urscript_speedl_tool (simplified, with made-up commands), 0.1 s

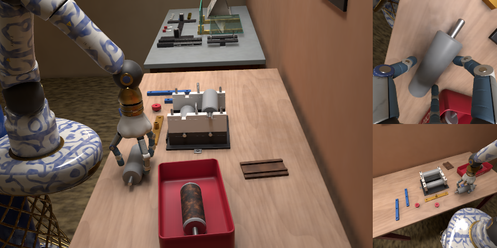R -167 594 986, 0 100 0, 100 0 -5, 83, tips 0 -49 147, 43 25 147, -43 25 147. Base. Camera 627, -3 44 90, 100 6 0

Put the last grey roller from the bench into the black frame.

speedl(in_tool([-0.001, -0.003, 0.016, 0.00, 0.00, 0.00]), a=5)
rq_move(106)
set_thumb([0.000, 0.000, 0.000])
set_index([0.000, 0.000, 0.000])
set_middle([0.000, 0.000, 0.000])
set_base([0.000, 0.000, 0.00])
